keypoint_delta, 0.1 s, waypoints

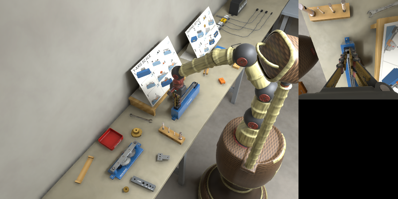R 95 1349 1146, -1 100 1, -76 -1 65, 7. Base. Camera 1472, -5 75 66, 100 7 0

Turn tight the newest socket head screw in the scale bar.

R502500494477500498523500502 B500499500
